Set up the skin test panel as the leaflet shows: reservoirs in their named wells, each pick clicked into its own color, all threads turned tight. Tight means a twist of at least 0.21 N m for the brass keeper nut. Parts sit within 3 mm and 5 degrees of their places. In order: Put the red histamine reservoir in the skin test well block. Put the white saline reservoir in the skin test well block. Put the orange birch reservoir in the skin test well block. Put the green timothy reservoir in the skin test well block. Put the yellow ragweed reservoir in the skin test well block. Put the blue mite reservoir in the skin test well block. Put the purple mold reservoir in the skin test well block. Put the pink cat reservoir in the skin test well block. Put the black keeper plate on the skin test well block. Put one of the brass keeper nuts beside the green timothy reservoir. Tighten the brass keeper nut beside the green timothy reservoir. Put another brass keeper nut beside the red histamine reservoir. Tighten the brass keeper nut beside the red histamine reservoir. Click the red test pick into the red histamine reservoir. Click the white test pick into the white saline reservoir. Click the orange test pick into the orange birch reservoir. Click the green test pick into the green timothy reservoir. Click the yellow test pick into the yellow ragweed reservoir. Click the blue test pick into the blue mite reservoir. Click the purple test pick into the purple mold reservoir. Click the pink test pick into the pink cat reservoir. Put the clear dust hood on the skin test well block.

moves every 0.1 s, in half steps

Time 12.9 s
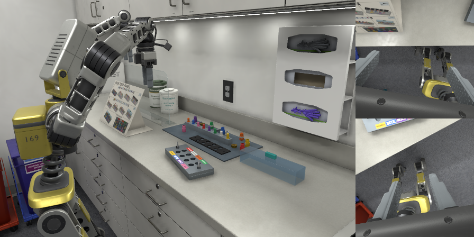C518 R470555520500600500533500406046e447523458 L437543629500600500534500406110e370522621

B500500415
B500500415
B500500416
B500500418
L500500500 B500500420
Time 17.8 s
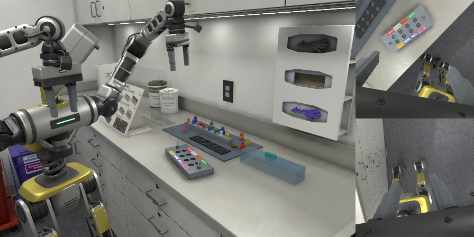C518 R422555437500600500437500422046e355522425 L502541540507600501458504409110e454522582

L509502586499468494500e474508552
L507508594499464494500e471514555
L505514597497464495500e473520557
L502522599497464497500e472524559
L500530600496462499500e472530559
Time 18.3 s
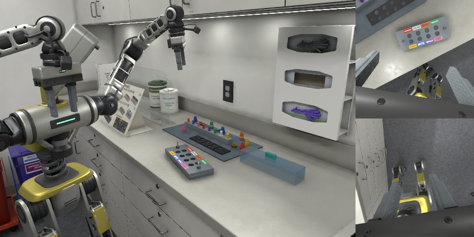C518 R422555437500600500437500422046e355522425 L503544563511599501487503401110e446527597

L496540598496462501500e474536560
L495552593495464505500e477542558
L495562585495466505500e479548555
L495568577494468507500
L494576564494470509500
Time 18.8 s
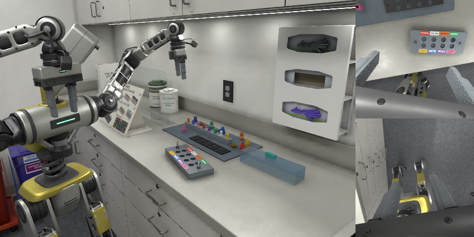C518 R422555437500600500437500422046e355523425 L502561590506600498524496403110e440540613

L493582550494474509500e492562543
L496584536494478509500e497566538
L497584522496482509500e506566530
L498584508498484510500e509564523
L501582494498488510500e515562516
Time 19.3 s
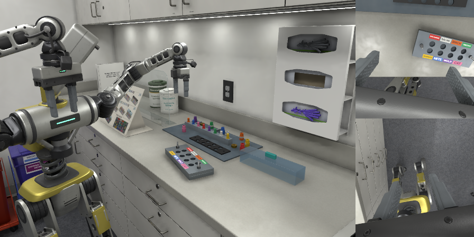C518 R422555437500600500437500422046e354522425 L501585596498600493542495409110e440558623

L504576484498492508500e518556510
L506568475499494506500e523554505
L506560466499496504500e524552501
L506554462501500504500e528544496
L507546459503500503500e530542493
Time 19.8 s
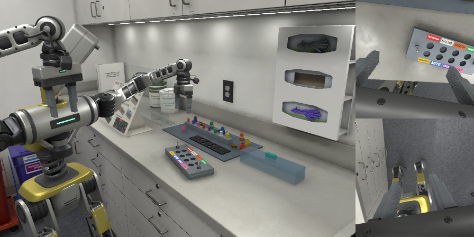C518 R422555437500600500437500422046e355523425 L502601589494600493545496411110e446572624

L506538456504502499500e527534492
L505530458e527528490
L505524460503502497500e525522489
L506518462505504497500e523518491
L506516466505504497500e521512490
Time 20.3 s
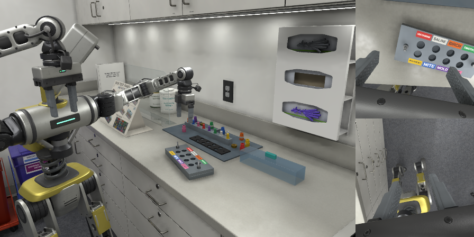C518 R422555437500600500437500422046e354522425 L504609578496600497543499410110e453579621

L505512468503502497500e518508492
L504508474503502495500e514506493
L503504478e512506494
L502502482501502496500e512504494
L501502488e507502497
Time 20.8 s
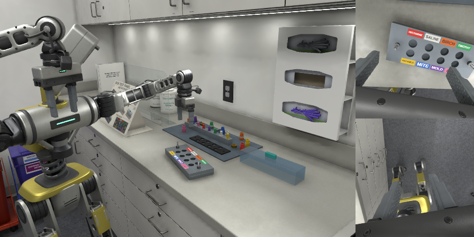C518 R422555437500600500437500422046e355523425 L505611571499600499541500409110e457581619

L501502494e504502499
L500500498502500500500e504500499
Le502500500
hold
hold
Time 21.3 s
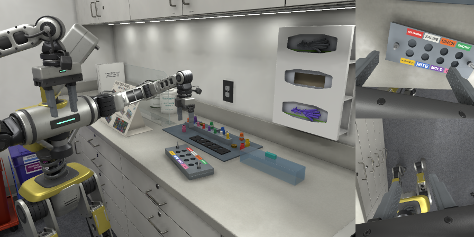C518 R422555437500600500437500422046e355523425 L505611570500600500541500409110e458581618

L512504501500500498460
L530508503501502494460
L554514504504502491460
L578518508505500489475
L594524509505500485500
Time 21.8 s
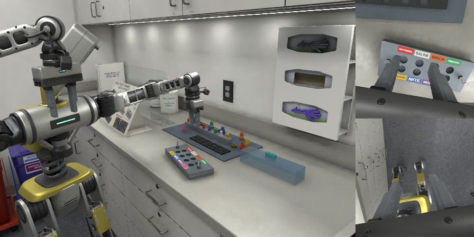C518 R422555437500600500437500422046e355523425 L516614571506600503541500409046e462581615

L605526509508502483500
L608526510508502481500
L610526511508502481500
L610526513508502481500
L608526510508500481500e540498452
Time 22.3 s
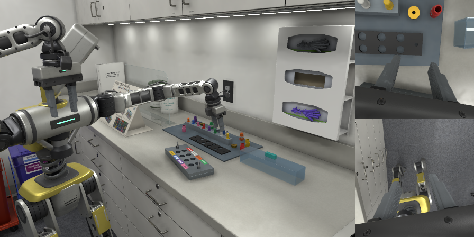C518 R422555437500600500437500422046e354523425 L545621574521597509539500408046e473581605

Re498496498 L605524509508500481500e538496449
L599524508506502481500e537500445
L580528508505502485500e529506453
L556532507505500489500
L530530503
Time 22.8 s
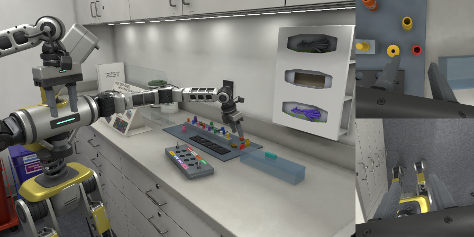C518 R422555437500600500437500422046e354522425 L568629576533593515539501408046e482581592

L512522501501500496500
L504510501
hold
L500500500
hold
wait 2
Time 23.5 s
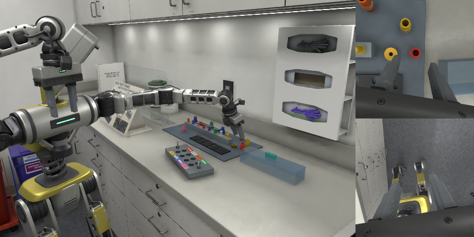C518 R422555437500600500437500422046e354522425 L570632576535593515539500408046e482582591

L504508501500500500486
L510518500
L516534502
L517544506
L515542505
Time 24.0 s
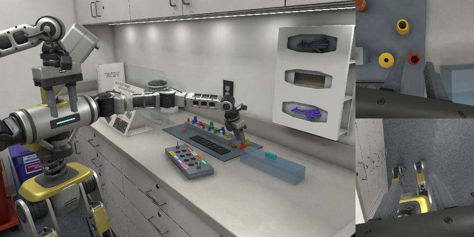C518 R422555437500600500437500422046e354522425 L573640577535593515539500408032e484584587

L513534505
L509524504
L507516504
L503508503
hold
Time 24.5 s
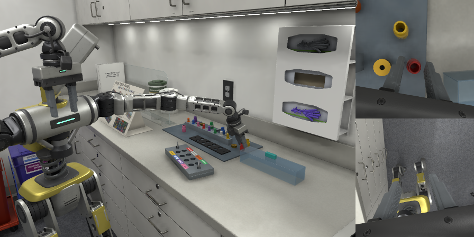C518 R422555437500600500437500422046e354522425 L575645578535593515539500408032e485587583

L500500500
L500500500500500500468
hold
hold
hold
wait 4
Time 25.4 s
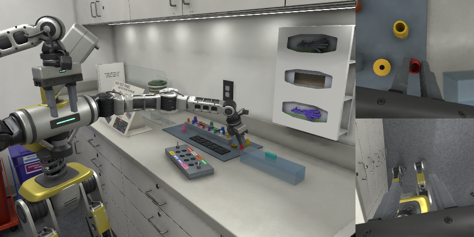C518 R422555437500600500437500422046e354522425 L575645578535593515539500408018e485587583

L500488500
L500472500
L500448500
L498428500
L482416498
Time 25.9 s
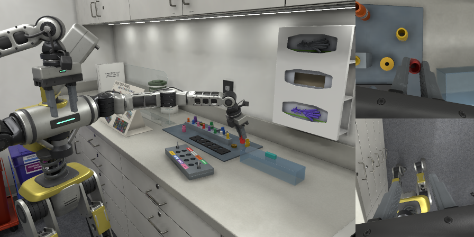C518 R422555437500600500437500422046e355522425 L575632578535593515539500408018e485583584

L464420498
L437448496
L416480491
L402496490
L396500489
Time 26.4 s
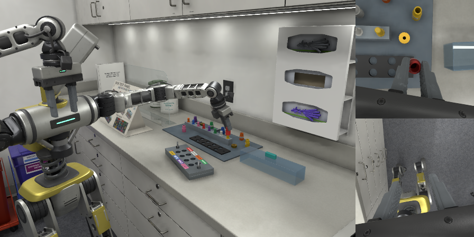C518 R422555437500600500437500422046e355522425 L554622576536592515539500408018e475581603

L394502490
L394504490
L394504488
Re502500500 L392502488e448508541
L392502488
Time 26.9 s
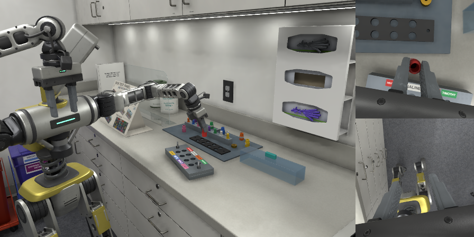C518 R422555437500600500437500422046e355522425 L525622573536592515539500408018e459581617

L394504488
L400512490
L410520492
L438536494
L470552495
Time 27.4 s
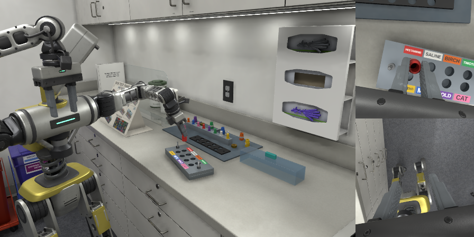C518 R422555437500600500437500422046e355522425 L503628571535592515539500408018e447582624

L490546498
L498530500
L500514500
hold
hold
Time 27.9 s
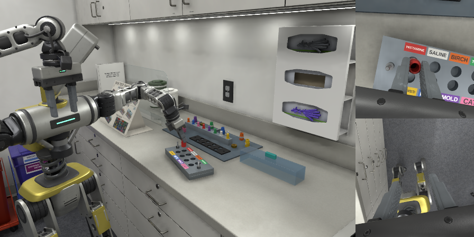C518 R422555437500600500437500422046e355522425 L503633571535593515539500408018e446581625

L500510500
L500520500
L500526500
L502526500
L500522500
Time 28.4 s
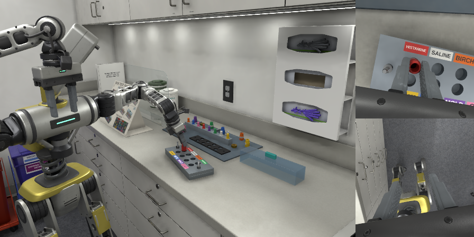C518 R422555437500600500437500422046e355522425 L503639571535593515539500408018e447581624

L500520498
L500518498
L500516500
hold
hold
hold
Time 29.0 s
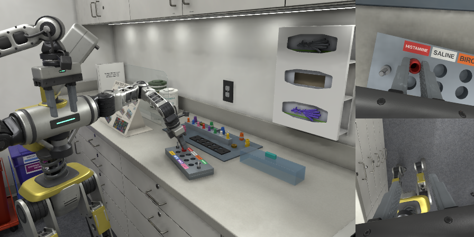C518 R422555437500600500437500422046e355522425 L503642571535592515539500408018e447581624

L500502500500500500513
hold
hold
hold
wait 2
L500488500
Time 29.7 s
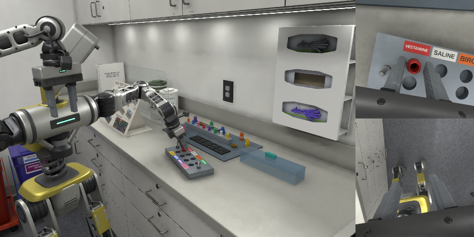C518 R422555437500600500437500422046e355522425 L503642571535592515539500408031e447581624

L500474500e497506503
L502452502e493510503
L508436508e495508503
L534446530e493504503
L559466555e493502505
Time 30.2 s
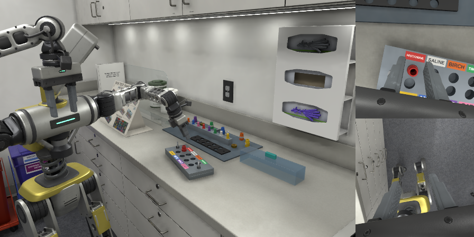C518 R422555437500600500437500422046e355522425 L508629575535592515539500408031e446582625

L573484566e498500502
L577494569500500498515e505500497
L577498569e509500496
L577500569e516500493
L577502567503500497500
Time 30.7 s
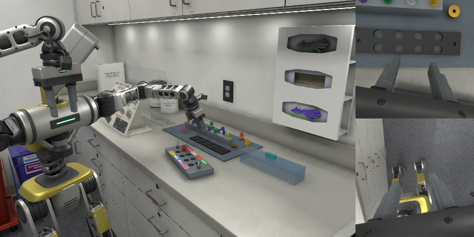C518 R422555437500600500437500422046e355523425 L529628594535592515539500408046e447582624

L579500567
L579500569
L577500569
L573500566
L568502561501502496500
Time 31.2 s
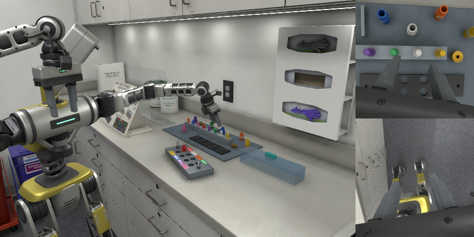C518 R422555437500600500437500422046e355523425 L549628613536592515539500408046e458581618

L556508550
L543514536502500498500
L526516520
L512516509
L503510503
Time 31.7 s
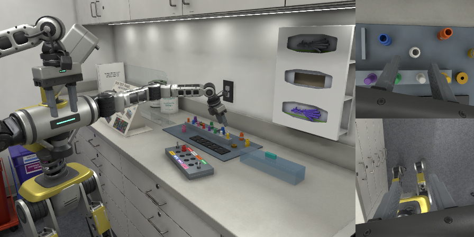C518 R422555437500600500437500422046e355523425 L557631620537592516538500408046e465581613

hold
hold
hold
L503510503500500500486
L507520504
L516534504
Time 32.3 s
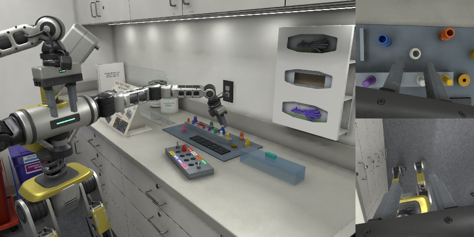C518 R422555437500600500437500422046e355523425 L558634620537591516538500408032e466582612

L520544504
L519544506
L515534507
L509524504
L508516502
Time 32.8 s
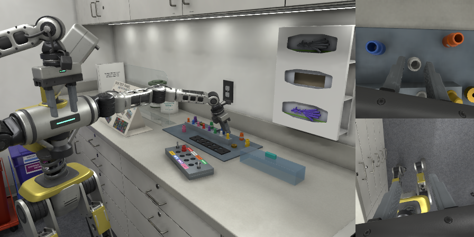C518 R422555437500600500437500422046e355523425 L563644621537592516538500408032e471583607

hold
L500502500
hold
L500500502500500498468
hold
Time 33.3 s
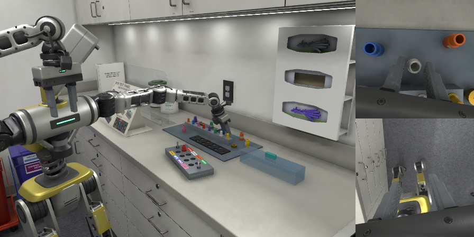C518 R422555437500600500437500422046e355523425 L563645622538591516538500408032e471584606

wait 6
L500500498
hold
hold
L500490498
L500474500
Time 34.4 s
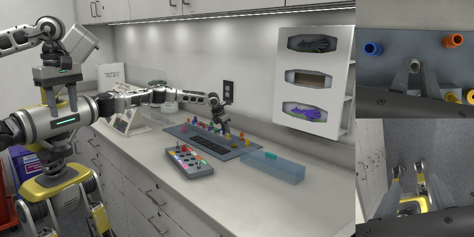C518 R422555437500600500437500422046e355523425 L563643621538591516538500408018e471583607

L500448502
L498428498
L489418487
L477420474
L457446453
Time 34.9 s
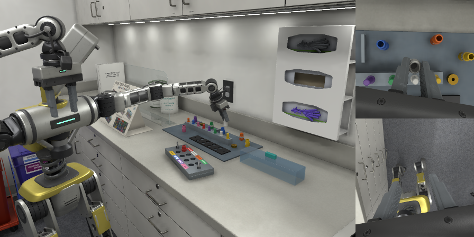C518 R422555437500600500437500422046e355523425 L559624617538591516538500408018e468581610

L439478433
Re500500498 L431496423500500502500e458508533
L430502421
L432502419
L430504421
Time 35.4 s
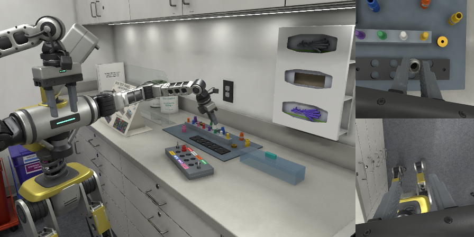C518 R422555437500600500437500422046e355523425 L541622596538591516538500408018e457582619

L430504421
L428504420
L428504418
L430504419
L430504419
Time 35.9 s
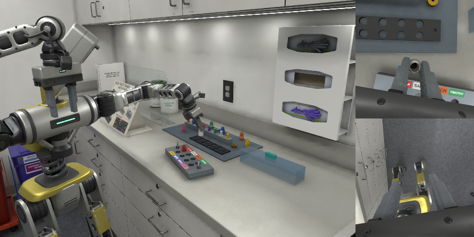C518 R422555437500600500437500422046e355523425 L522622575538591516538500408018e454582620

L430504421e517502487
L435514426e522502484
L443524434e526498483
L462540459e517498487
L484550482e507500495
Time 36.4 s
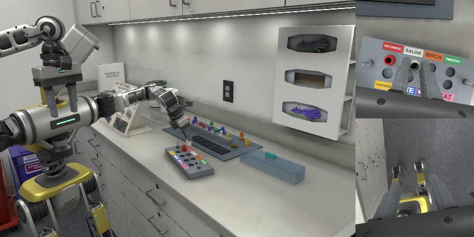C518 R422555437500600500437500422046e355523425 L508628559538591516538500408018e459582617

L495542495e500500498
L500526500e500500500
L500512500e500500500
L500504500e500500500
Le498500500
hold
L500502500
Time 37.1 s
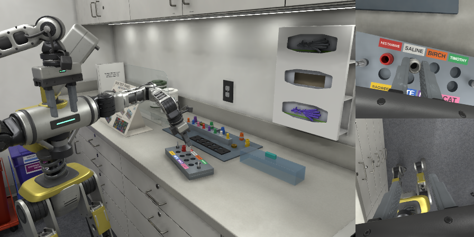C518 R422555437500600500437500422046e355523425 L508633559538591516538500408018e459582617

L500508502
L500518502
L498524502
L498526502
L500524502
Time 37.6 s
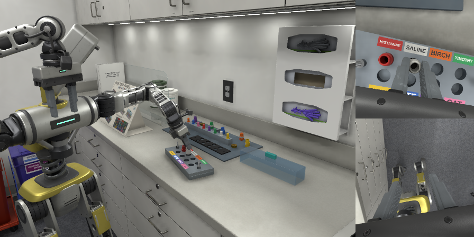C518 R422555437500600500437500422046e355523425 L508638560538591516538500408018e459582617

L500520502
L500518500
L500514500
L500508500
hold
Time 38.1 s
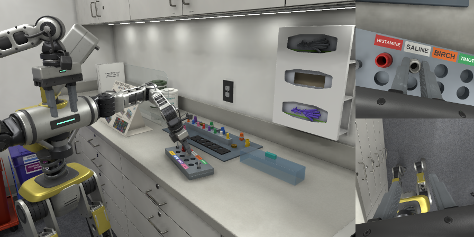C518 R422555437500600500437500422046e355523425 L508642560538591516538500408018e459582617

hold
L500502500500500500513
hold
hold
hold
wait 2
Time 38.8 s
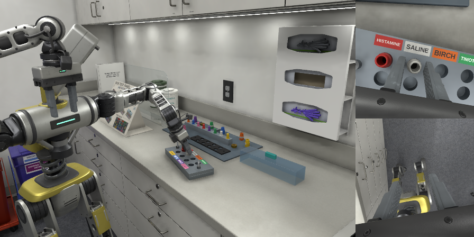C518 R422555437500600500437500422046e355523425 L508643560538591516538500408031e460582617

L500488500
L502470500
L507446504
L517432514
L547446537501500496500
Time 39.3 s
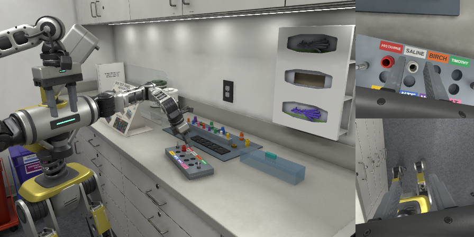C518 R422555437500600500437500422046e355523425 L509634560538591516538500408031e458581618

Re500498500 L575470558503500495515e488506508
L587488567503500495500e491508504
L589496567504500493500
L589500569504500493500
L589500569504500493500
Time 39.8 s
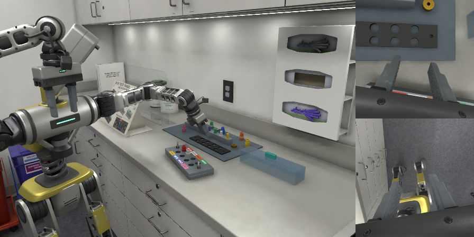C518 R422555437500600500437500422046e355523425 L530628577542589518538500408046e457582619

L589500569504500493500
L589500567504500493500
L589498567502500490500
L589498567502500490500
L587500567504500493500
